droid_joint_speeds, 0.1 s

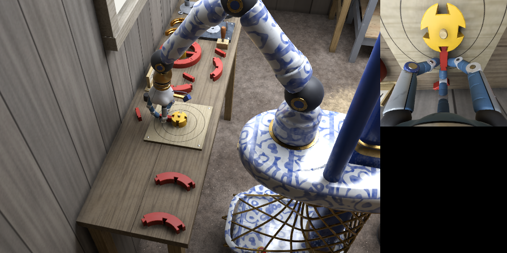R joints 13 35 11 109 -9 32 -57, 523 -29 33, 9 2 -100, 50 86 6, 16, tips 0 -17 147, 14 9 147, -13 6 146. Torso joints 524. Base. Camera 173 880 1047, 17 -65 -74, -97 -24 -2

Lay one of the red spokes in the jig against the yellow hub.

[-0.10, -0.07, -0.13, -0.21, 0.20, 0.18, 0.48, 0.85, 0.000, 0.000, 0.000, 0.017, 0.009, 0.000, -0.019, 0.012, -0.001, -0.001, 0.000, 0.000, 0.00]
